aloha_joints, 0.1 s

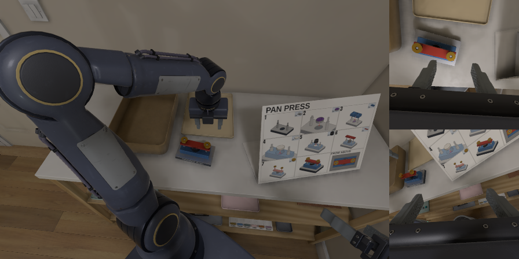R joints 7 -29 2 140 33 43 131, 305 -149 255, 52 56 -64, 42 -82 -38, 110. L joints 4 2 6 115 -27 56 -132, 389 267 196, 17 3 -98, 54 -84 7, 60. Torso joints 497. Base. Head 38 51. Camera 30 47 686, 50 39 -78, 62 -79 0
[0.064, 0.038, 0.101, 2.003, -0.471, 0.985, -2.311, 0.54, 0.129, -0.501, 0.029, 2.436, 0.584, 0.743, 2.291, 1.00, 0.497, 0.000, 0.000, 0.000, 0.665, 0.887]

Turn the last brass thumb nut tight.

[0.060, 0.037, 0.103, 1.996, -0.472, 0.995, -2.292, 0.54, 0.129, -0.501, 0.029, 2.436, 0.584, 0.743, 2.291, 1.00, 0.497, 0.000, 0.000, 0.000, 0.662, 0.887]
